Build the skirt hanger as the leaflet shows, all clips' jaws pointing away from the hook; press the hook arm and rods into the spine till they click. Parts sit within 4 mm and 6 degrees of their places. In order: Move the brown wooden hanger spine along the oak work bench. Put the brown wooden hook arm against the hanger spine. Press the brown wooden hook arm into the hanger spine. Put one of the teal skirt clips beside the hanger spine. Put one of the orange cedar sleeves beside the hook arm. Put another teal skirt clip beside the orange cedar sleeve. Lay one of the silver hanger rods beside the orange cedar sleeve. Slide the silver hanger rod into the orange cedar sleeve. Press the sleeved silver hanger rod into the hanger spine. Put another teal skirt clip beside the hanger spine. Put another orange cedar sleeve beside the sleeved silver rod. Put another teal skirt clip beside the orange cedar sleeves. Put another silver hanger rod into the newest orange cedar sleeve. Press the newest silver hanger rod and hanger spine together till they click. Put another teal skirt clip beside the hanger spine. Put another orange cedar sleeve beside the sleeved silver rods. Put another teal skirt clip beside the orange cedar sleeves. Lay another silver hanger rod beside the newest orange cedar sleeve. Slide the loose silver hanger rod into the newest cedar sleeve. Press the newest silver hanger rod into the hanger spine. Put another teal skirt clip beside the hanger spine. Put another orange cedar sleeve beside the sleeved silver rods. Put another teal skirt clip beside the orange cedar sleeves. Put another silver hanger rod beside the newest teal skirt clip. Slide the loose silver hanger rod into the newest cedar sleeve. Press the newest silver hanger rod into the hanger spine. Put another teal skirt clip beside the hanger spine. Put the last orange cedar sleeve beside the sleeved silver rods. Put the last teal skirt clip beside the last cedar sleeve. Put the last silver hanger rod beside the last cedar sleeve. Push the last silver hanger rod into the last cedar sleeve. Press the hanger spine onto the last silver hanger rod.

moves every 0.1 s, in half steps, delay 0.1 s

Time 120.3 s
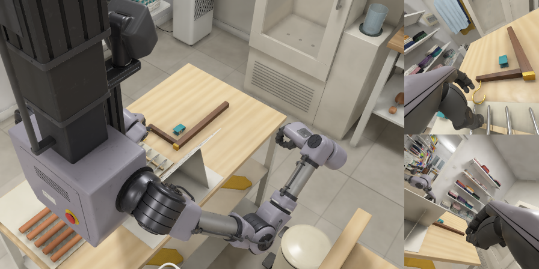C547 R579772501474587543455450574000t513542624i521552625m505551625r488541560l473538555e551773413 L451837565504600505491506401058t515490624i524417625m505417625r489460566l473462559e407805468

hold
hold
B497498504
B489492516
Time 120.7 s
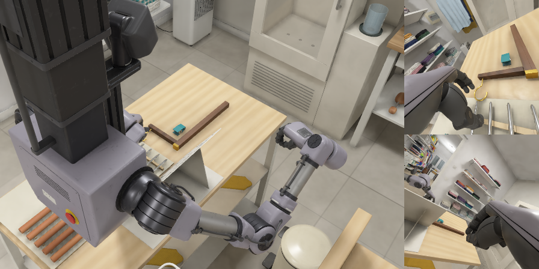C547 R579772501474587543455450574000t513542624i521552625m505551625r488541560l473538555e551773413 L450838564503600505492505400058t515490624i524417625m505417625r489460566l473462559e407805467

B478484533
B468476548
Lt500500501 B461469559
L501502497 B457466564
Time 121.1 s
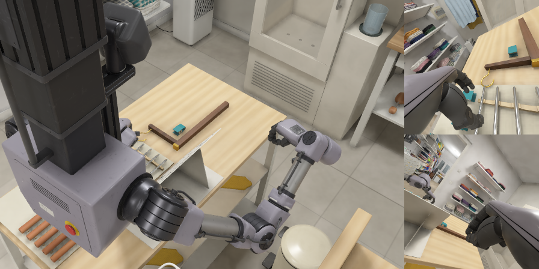C547 R571772503470587540448450570000t513542624i521552625m505551625r488541560l473538555e551773413 L436837555503600505501505400058t515490624i524417625m505417625r489460566l473462559e403805454

B457466564
B460468560
B467474551
B476482537
